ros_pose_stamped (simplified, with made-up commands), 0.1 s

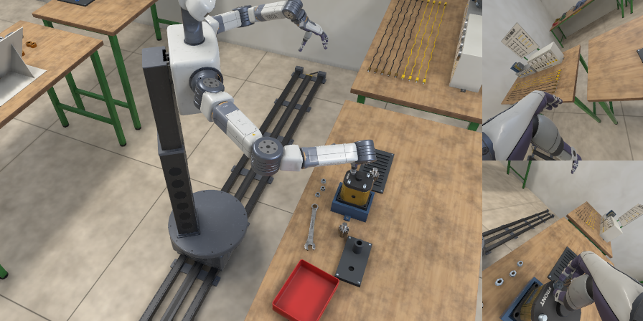R 569 -449 181, 0 0 -100, 46 89 0, 9, tips 15 30 124, 15 63 125, 7 45 62, -10 42 56, -22 42 50. L 591 205 297, 0 0 -100, -100 0 0, 96, tips 15 12 123, 21 -106 124, 4 -106 125, -13 -107 122, -28 -104 102. Base. Camera 10 -1438 1372, 9 68 -73, 99 -17 -3
right_pose: {position: {x: 0.5692, y: -0.4486, z: 0.1813}, orientation: {x: 0.236, y: 0.972, z: 0.000, w: 0.001}}
right_gripper: {position: 0.0086}
right_thumb: {thumb_x: 0.0153, thumb_y: 0.0302, thumb_z: 0.1242}
right_index: {index_x: 0.0153, index_y: 0.0626, index_z: 0.1249}
right_middle: {middle_x: 0.0069, middle_y: 0.0449, middle_z: 0.0623}
right_ring: {ring_x: -0.0099, ring_y: 0.0419, ring_z: 0.0559}
right_little: {little_x: -0.0220, little_y: 0.0418, little_z: 0.0504}
left_pose: {position: {x: 0.5910, y: 0.2050, z: 0.2972}, orientation: {x: 0.707, y: -0.707, z: 0.000, w: 0.000}}
left_gripper: {position: 0.0960}
left_thumb: {thumb_x: 0.0150, thumb_y: 0.0120, thumb_z: 0.1231}
left_index: {index_x: 0.0211, index_y: -0.1056, index_z: 0.1242}
left_middle: {middle_x: 0.0040, middle_y: -0.1062, middle_z: 0.1253}
left_ring: {ring_x: -0.0126, ring_y: -0.1069, ring_z: 0.1215}
left_little: {little_x: -0.0282, little_y: -0.1044, little_z: 0.1022}
base: {forward: 0.0000, left: 0.0000, turn_left: 0.000}

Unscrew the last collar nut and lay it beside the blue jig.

right_pose: {position: {x: 0.5681, y: -0.4495, z: 0.1809}, orientation: {x: 0.425, y: 0.905, z: -0.002, w: -0.002}}
right_gripper: {position: 0.0091}
right_thumb: {thumb_x: 0.0148, thumb_y: 0.0301, thumb_z: 0.1240}
right_index: {index_x: 0.0149, index_y: 0.0642, index_z: 0.1249}
right_middle: {middle_x: 0.0068, middle_y: 0.0450, middle_z: 0.0633}
right_ring: {ring_x: -0.0099, ring_y: 0.0419, ring_z: 0.0569}
right_little: {little_x: -0.0216, little_y: 0.0419, little_z: 0.0504}
left_pose: {position: {x: 0.5904, y: 0.2051, z: 0.2976}, orientation: {x: 0.707, y: -0.707, z: 0.000, w: 0.000}}
base: {forward: 0.0000, left: -0.0001, turn_left: 0.000}
